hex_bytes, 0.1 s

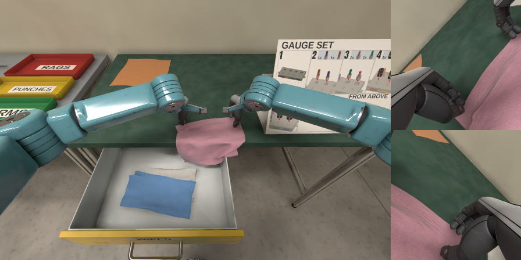R 145 446 445, 0 100 0, -4 0 100, 34, tips 15 22 125, 21 71 125, 4 71 125. L -45 434 419, 0 100 -3, -3 -3 -100, 0, tips 14 -45 123, 22 -55 125, 4 -53 125. Base. Head 0 49. Camera 1312, 0 75 66, 100 0 0

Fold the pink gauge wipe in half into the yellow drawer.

800800800800800800A5D80080080080080080080080080080283D7F37757F7800E427FF8298058017E78078007EB806800800800800800
